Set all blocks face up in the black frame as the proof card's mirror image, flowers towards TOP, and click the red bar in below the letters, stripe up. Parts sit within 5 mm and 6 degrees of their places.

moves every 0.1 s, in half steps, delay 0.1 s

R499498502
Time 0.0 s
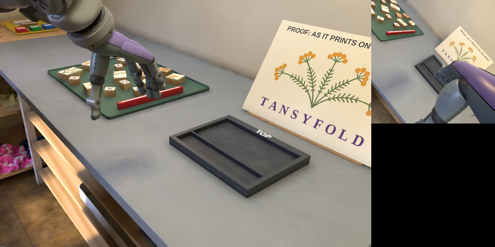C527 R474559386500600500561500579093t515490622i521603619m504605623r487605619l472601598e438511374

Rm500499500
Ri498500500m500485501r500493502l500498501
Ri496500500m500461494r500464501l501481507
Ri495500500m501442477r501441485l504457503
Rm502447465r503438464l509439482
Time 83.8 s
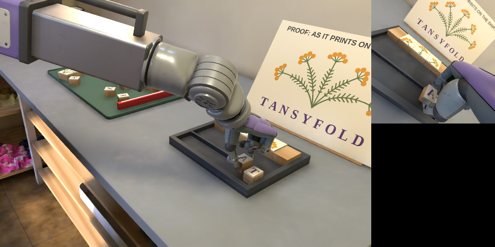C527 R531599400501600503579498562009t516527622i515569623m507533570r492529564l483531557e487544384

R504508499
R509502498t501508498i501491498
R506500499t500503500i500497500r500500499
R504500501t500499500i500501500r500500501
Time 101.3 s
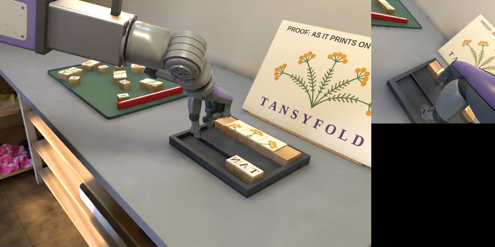C527 R507592429500600502545498589023t515518622i515576623m506536587r492532578l482532570e473537404

R408500593500446502500
R409500594502446502500
R409500594502446502500
R410500592502448502500
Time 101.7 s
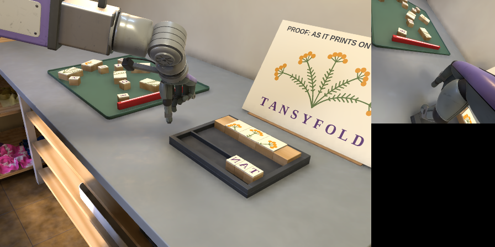C527 R488592449499600501509499600023t515519622i515576623m506536587r492532578l482532570e465537419

R410500592500448502500
R410500592500448500500
R407500595502446500500
R409498596502446502500
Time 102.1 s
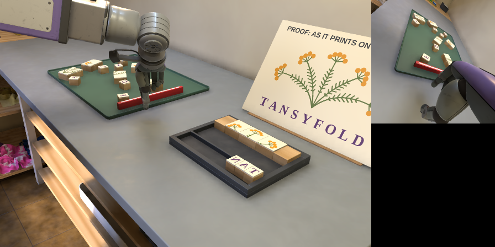C527 R469592468500600500471500596023t515519622i515576623m506536587r492532578l482532570e457537437

R411498594502448502500
R410500592502448500500
R408500593502448500500
R410498592500448502500
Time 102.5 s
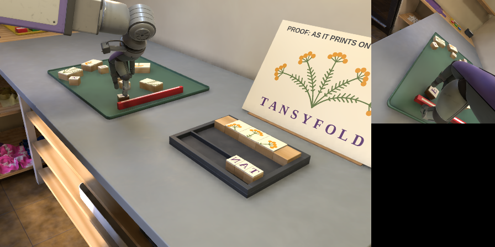C527 R451592488500600500438500579023t515519622i515576623m506536587r492532578l482533570e449536458

R412498592502448502500
R409500594502446500500
R410500592502448500500
R409498594502448500500
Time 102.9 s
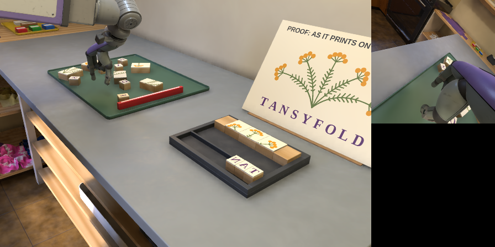C527 R432592507500600499414501550023t515519622i515576623m506536587r492532578l482533570e439536481

R412498592502448502500
R420500584502452502500
R428504573502458502500
R444510556502468500500
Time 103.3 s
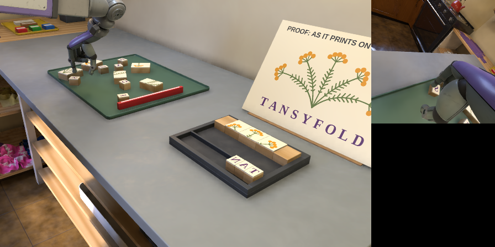C527 R416593524500600499402500518023t515519622i515576623m506536587r492532578l482533570e428537504

R459518543502478500500
R474518525502486502500
R487514514502492502500
R495506505
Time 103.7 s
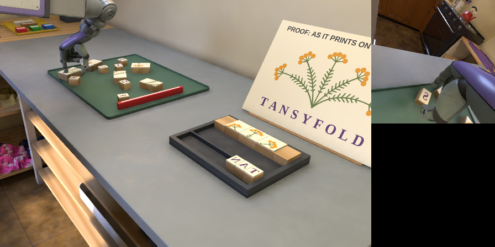C527 R409596531500600500400500506023t515519622i515576623m506536587r492532578l482533570e424540513

R498502500500498500500
hold
R500498498
hold
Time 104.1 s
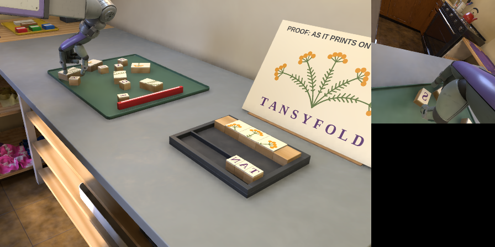C527 R409597531500600499400500505023t515519622i515576623m506536587r492532578l482533570e423541513

hold
R503498496
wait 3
R499506496
R497516493
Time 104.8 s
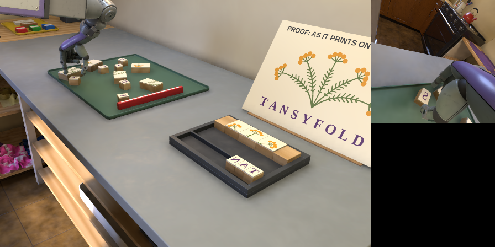C527 R409597531500600500400500505023t515519622i515576623m506536587r492532578l482533570e424541513

R499522496
R500522498t500501500i500498500
R500518498t500505500i500494500
R500512498t500508500i500491500
